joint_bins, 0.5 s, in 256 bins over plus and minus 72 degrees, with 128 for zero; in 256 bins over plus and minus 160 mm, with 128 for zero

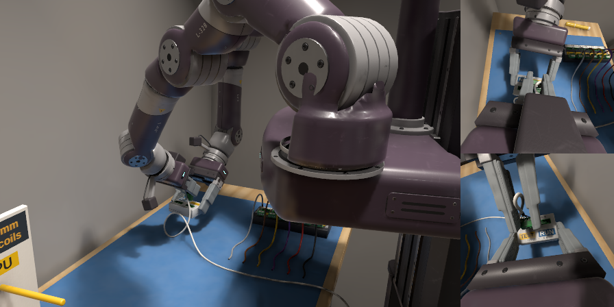R joints 43 57 41 82 68 49 1, 361 -259 68, 29 70 -66, 92 -38 0, 74. L joints -37 55 60 28 72 51 -130, 357 -245 114, -30 -71 -64, -92 38 1, 19. Torso joints 884. Base. Camera 87 665 493, 18 -94 -29, -98 -19 2

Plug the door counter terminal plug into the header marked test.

128 128 128 128 128 128 128 175 126 125 127 132 120 123 135 1 128 128 128 128
